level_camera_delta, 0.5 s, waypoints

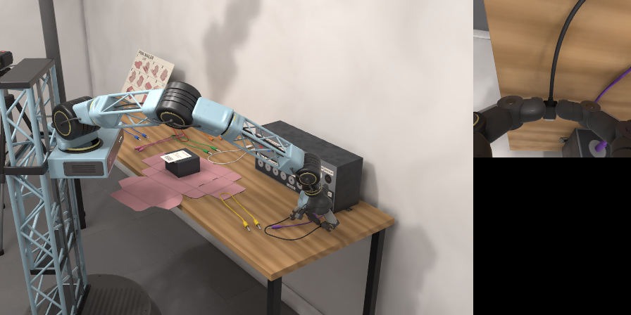R 298 1066 1733, 24 93 29, -68 -5 73, 10, tips 0 -20 158, 30 108 170, 0 14 160, -30 107 170. Base. Camera 1112, 0 42 91, 100 0 0

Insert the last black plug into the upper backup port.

R500496501500500500490t500505497i500488506m500492496r500489506 B500500500
